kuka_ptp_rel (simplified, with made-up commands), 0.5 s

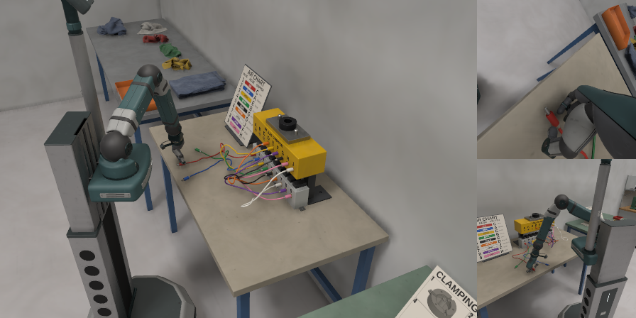R joints -72 57 104 1 -46, 226 463 828, 36 -29 -89, -32 86 -41, 17, tips 17 24 106, 17 69 106, 6 44 70. Torso joints 749. Base. Camera 516 -1315 2060, 0 83 -56, 100 0 -1

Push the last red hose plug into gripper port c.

PTP_REL {A1 -0.73, A2 -7.19, A3 1.34, A4 7.24, A5 4.40}
GRIP(16.0)
SET_index({index_x -0.1, index_y -3.6, index_z 0.6})
SET_middle({middle_x 0.0, middle_y -0.4, middle_z 2.6})
